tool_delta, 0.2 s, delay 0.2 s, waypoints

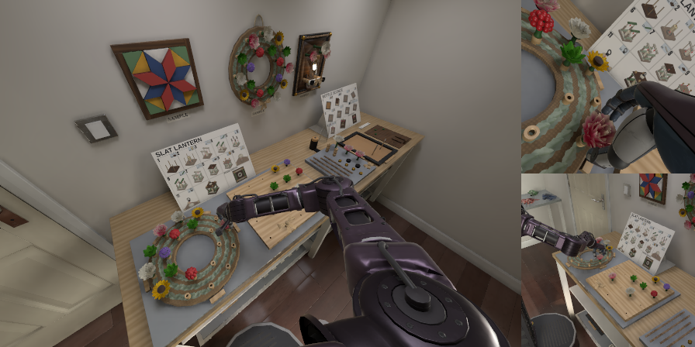R -133 613 361, 0 100 0, -65 0 76, 44, tips 12 11 104, 20 68 105, 5 67 105, -8 36 47, -18 35 43. Base. Head -26 44. Camera 710, 0 70 72, 100 0 0

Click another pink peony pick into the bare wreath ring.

R501500497500500500486t502521496i499490499m500491498r500500500l501499502 B500500500
